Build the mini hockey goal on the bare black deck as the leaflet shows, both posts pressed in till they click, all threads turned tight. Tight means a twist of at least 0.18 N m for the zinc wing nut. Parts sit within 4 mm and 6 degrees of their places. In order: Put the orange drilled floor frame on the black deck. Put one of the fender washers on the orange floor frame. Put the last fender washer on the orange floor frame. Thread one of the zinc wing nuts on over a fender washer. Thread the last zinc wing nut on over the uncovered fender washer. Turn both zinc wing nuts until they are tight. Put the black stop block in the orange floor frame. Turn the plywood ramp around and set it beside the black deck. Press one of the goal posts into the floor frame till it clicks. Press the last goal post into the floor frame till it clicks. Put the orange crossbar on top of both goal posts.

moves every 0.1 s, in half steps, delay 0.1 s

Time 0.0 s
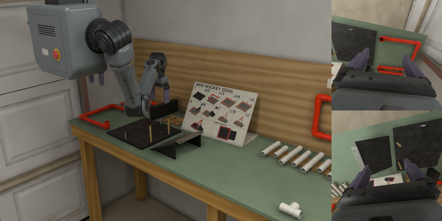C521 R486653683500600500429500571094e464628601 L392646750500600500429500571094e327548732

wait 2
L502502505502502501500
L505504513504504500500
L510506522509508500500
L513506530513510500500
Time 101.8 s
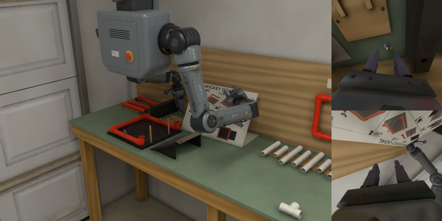C521 R580648704483489598418557492044e534644590 L516708800512599504463501593044e453629734

L502500501500502500500
hold
hold
hold
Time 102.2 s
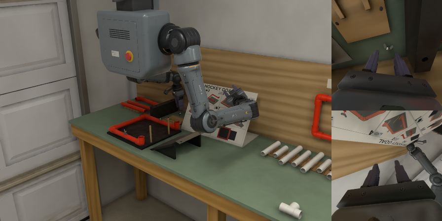C521 R580648704483489598418557492044e534644590 L516708800511599504466500594044e453629735

L500514500
L500528500
L500538500
L500542500
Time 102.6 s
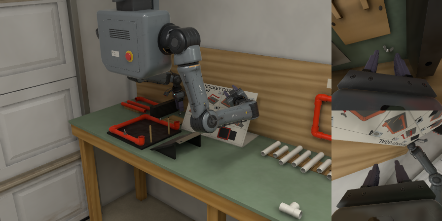C521 R580648704483489598418557492044e534644590 L516712800511599504465500594044e454628736

L500534500
L500524500
L500512500
hold
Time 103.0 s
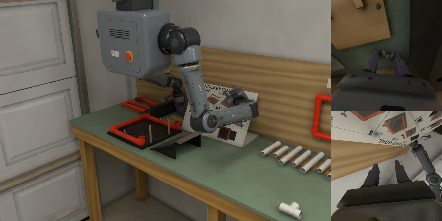C521 R580648704483489598418557492044e534644590 L516719800511599504465500594044e457625738

hold
L498500499500500500497
L500500500500500500496
hold
hold
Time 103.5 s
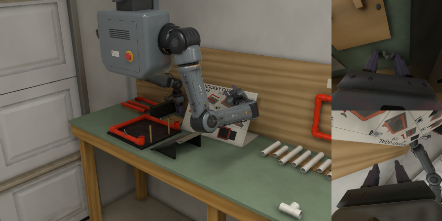C521 R580648704483489598418557492044e534644590 L516719800511599504465500594044e457625738

hold
L500500500500500500497
hold
L500500500500500500497
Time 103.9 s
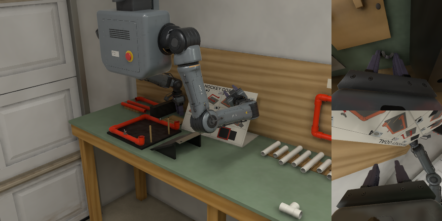C521 R580648704483489598418557492044e534644590 L516719800511599504465500594037e457625738

hold
L498500499500500500497
hold
hold
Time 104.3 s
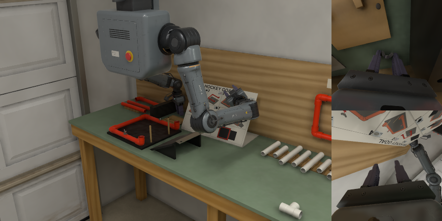C521 R580648704483489598418557492044e534644590 L516719800511599504465500594033e457625738

hold
hold
L500488500500500500497
L501470498
L499450488
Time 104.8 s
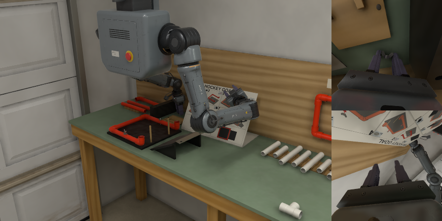C521 R580648704483489598418557492044e534644590 L516717800511599504465500594033e456626738

L497438479
L494448480
L495466487
L498482495
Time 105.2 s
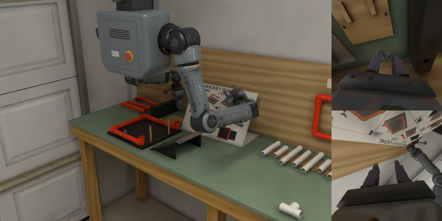C521 R580648704483489598418557492044e535644590 L515706797512599504465500594033e451632731

L501494498
hold
hold
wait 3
Le507506485
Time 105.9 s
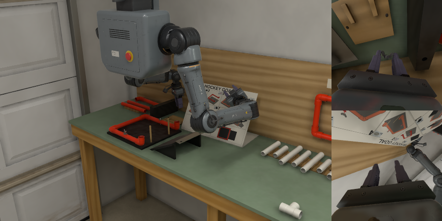C521 R580648704483489598418557492044e534644590 L515704796511599504465500594033e451633730

Le511510476
R501500498500500500497 L502500496e508508477
R501500498497502501500 L498492495503498499500e497512477
R503498497494504504500 L495480487505498498500
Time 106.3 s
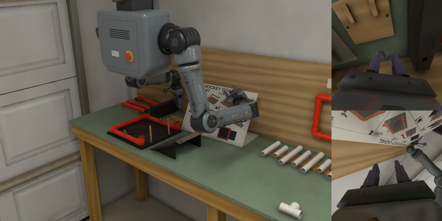C521 R580648704483489598418557492044e534644590 L515704796512599504465501594033e453634726

R508498493489508510497 L493466466508498493500
R511500490484512515500 L498446446509498489500
R514498484477516520497 L503432427509498484500
R520494481471520524500 L510422415508498482500
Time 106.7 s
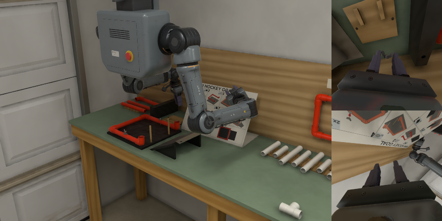C521 R582647703489496599414550493038e531644588 L514696789517598509464497593033e449640715

R523494478469526530497 L514420407507498481500
R525496474468532532500 L517420405507498481500
R523494473468536532497 L518424403507498481500
R526494472468538532500e480504506 L522426400506500478500
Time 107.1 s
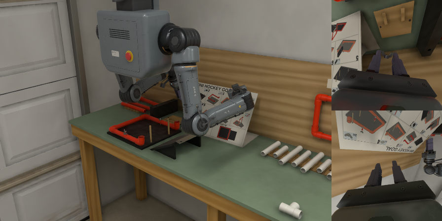C521 R587646698507519598404530501032e524645585 L517679769530594516462497592033e446645693

R526494472471540531497 L527432398506502478500e460502424
R527494470473542530500 L530438395507504479500e437504451
R525494470474546528497 L524454399506502483500
R523492469475546526500 L519468410502500486500
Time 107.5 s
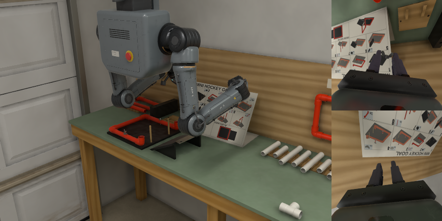C521 R592645692525541588403512522026e521645587 L522665750543588520462498592033e437646678

R522492471478544523497 L514480432499500488500
R522492471483544518500 L510490454500500491500
R518494475484538515500 L505498476
R513496482489528510500
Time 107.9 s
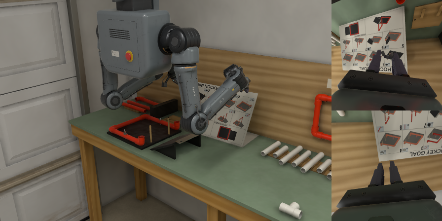C521 R597643685542561567415501553020e524646593 L526658732551583522462500592033e423647682

R510496487492520507500 L503500499
R507500490496514505500
R501502498497506503500
hold
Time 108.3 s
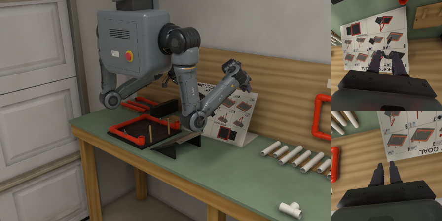C521 R600642682550569552428499570020e524647601 L526658730552582522462500592033e422647683

R499500502500500500500
hold
hold
hold
